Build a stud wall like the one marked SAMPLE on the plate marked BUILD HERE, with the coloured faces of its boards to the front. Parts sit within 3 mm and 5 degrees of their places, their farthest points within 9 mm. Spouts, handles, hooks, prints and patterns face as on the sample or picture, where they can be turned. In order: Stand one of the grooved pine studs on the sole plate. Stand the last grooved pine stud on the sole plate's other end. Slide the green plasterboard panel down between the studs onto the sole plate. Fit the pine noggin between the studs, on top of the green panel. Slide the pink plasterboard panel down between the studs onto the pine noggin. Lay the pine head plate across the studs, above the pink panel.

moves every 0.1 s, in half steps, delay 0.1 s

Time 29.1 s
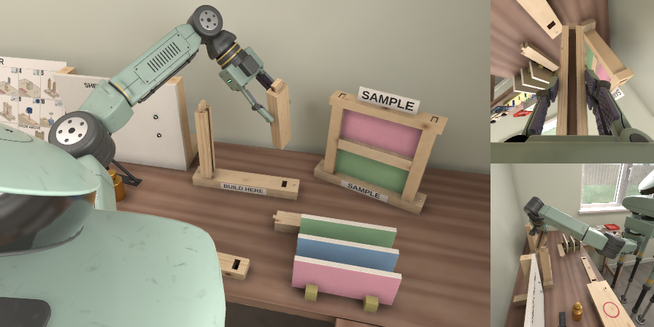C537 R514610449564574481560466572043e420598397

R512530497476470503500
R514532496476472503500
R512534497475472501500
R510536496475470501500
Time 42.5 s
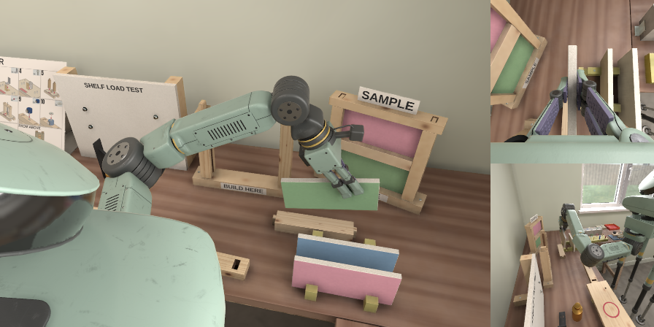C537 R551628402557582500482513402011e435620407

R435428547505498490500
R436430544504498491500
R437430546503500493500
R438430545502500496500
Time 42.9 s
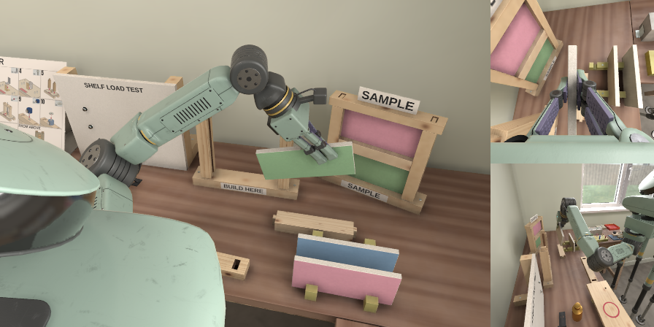C537 R537613412564576504485518403011e424618405

R440428547
R438432552499500506500e498466492
R441438560496502509500
R445446571494502513500
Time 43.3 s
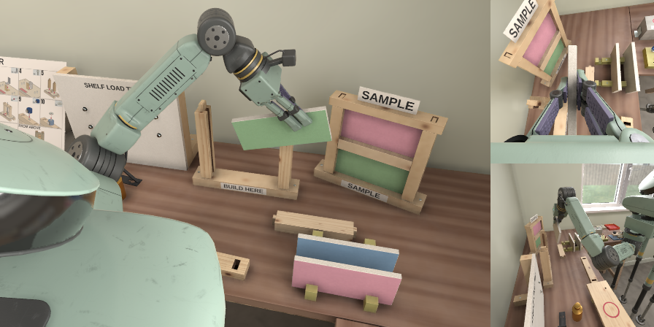C537 R525600421566575504485519403011e420613402

R451454580493502516500
R455464584492502521500
R461476585491502524500
R469492571491502524500
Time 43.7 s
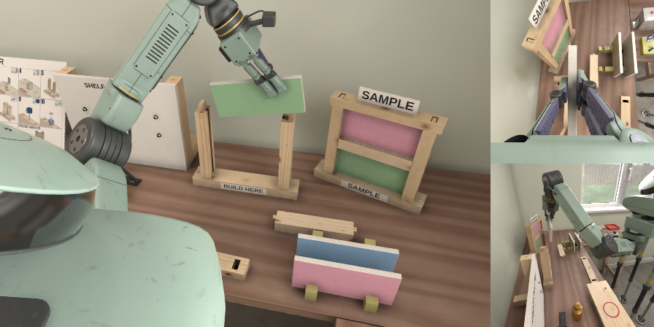C537 R512588439556583497480511403011e428601401

R476506552492500521500
R486516530495500515500
R493520516497500511500
R499516506500500507500
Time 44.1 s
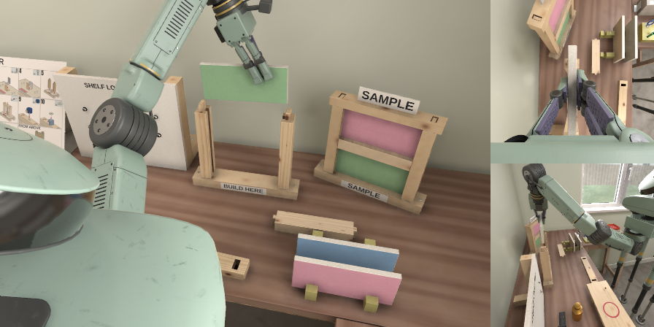C537 R507588450544589491478501403011e441591398

R501506502
hold
hold
R500502500
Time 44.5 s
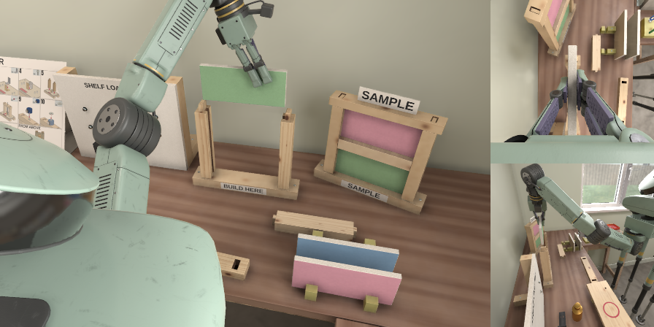C537 R507589451542590491478500403011e442591399

R502508499
R503510498498500501500
R503512498
R502512499
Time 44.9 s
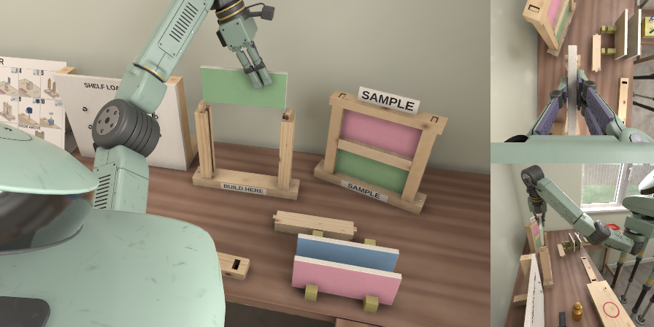C537 R507591451541591491478500402011e442592399

R500512500
R500510500
R500510500
R500512500
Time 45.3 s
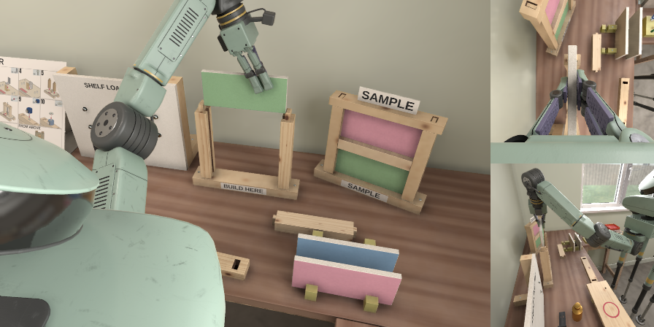C537 R507594451541591490478500403011e440594400

R500512500
R500512500
R500510500
R500512500
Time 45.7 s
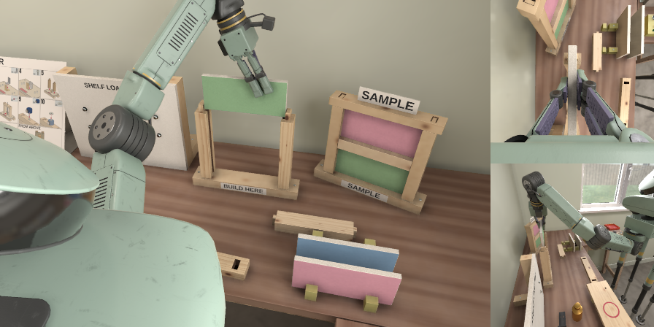C537 R507596451541591490478500403011e439596401

R500512500
R500512500
R500508500
hold
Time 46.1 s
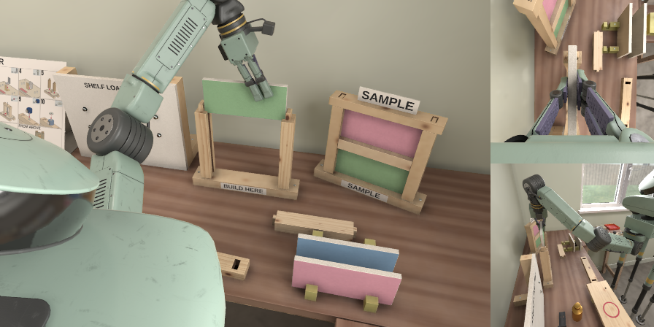C537 R507599451541591490478500403011e437598401

hold
R500514500
R500532500
R498552501e464528503
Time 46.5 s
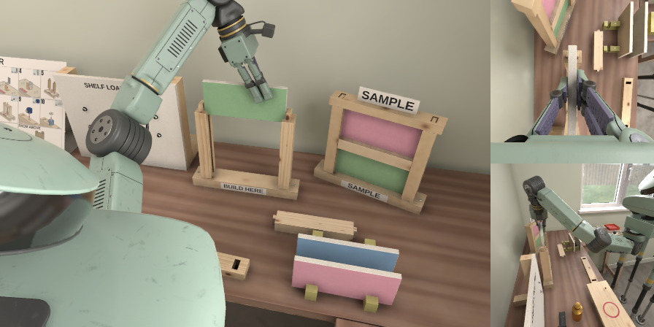C537 R507601451541591490478500402011e436599402

R498566501e456526501
R498574501e457532503
R498580501
R500580500
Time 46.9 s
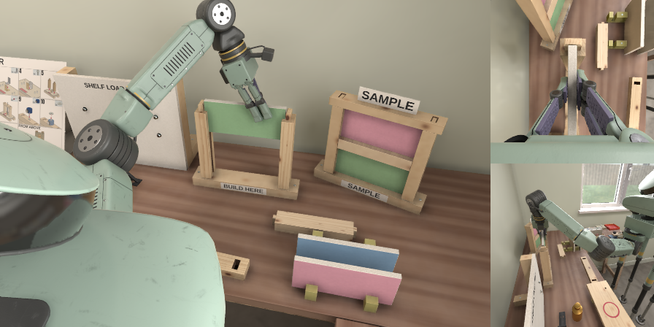C537 R507615451541591490478500402011e428605402

R500578500
R500578500
R498576501
R498578501
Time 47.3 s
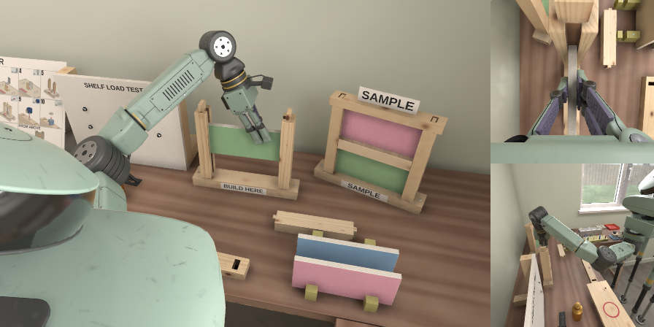C537 R507632451541591490478500403011e422616404

R500574500
R500560500
R500542500
R500532500
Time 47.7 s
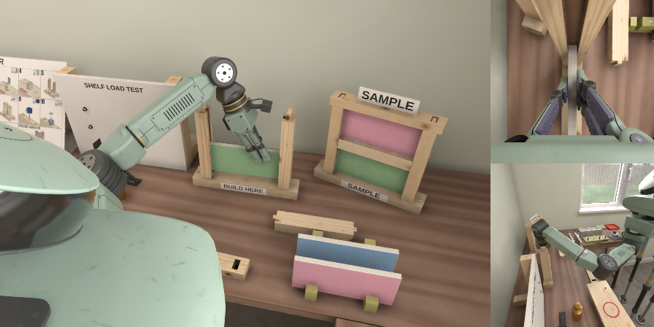C537 R507645451541591490478500403011e418625404

R500524500
hold
R500502500
hold
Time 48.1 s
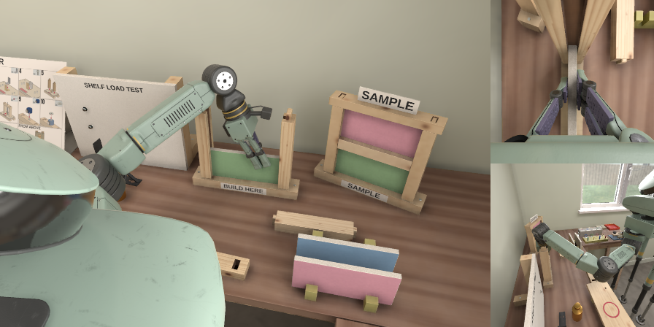C537 R507650451541591490478500403011e417627403

hold
R500500500
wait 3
R500500500500500500522
hold
hold
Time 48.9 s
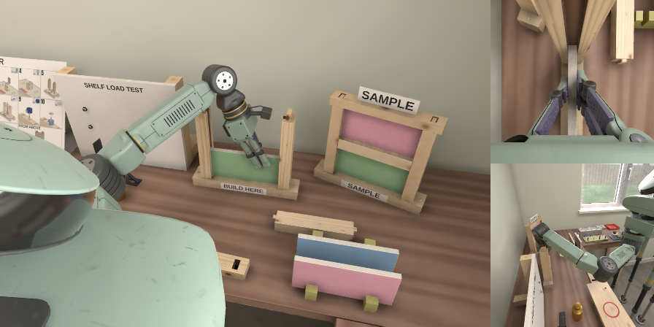C537 R507650451541591490478500403012e417627403

hold
hold
hold
hold
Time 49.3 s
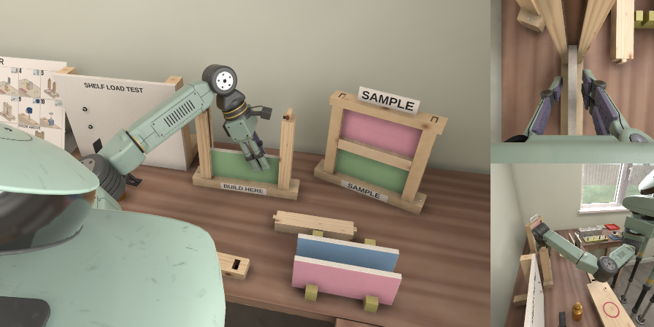C537 R507650451541591490478500403034e417627403

hold
R500488500
R499474498
R499450498
R499432498497500499530
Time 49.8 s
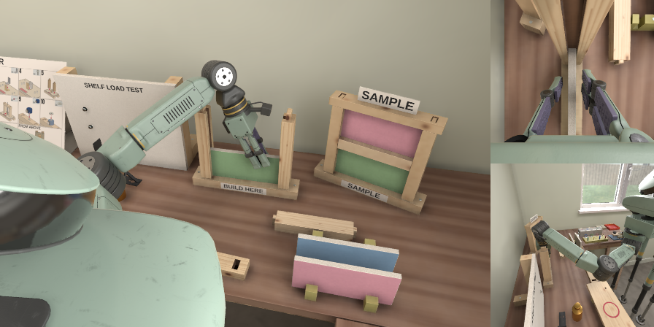C537 R507646451541591490478500403034e417626403

R499412494496500498500
R498400489496500498500
R497396483495502496500
R495404477494502494500
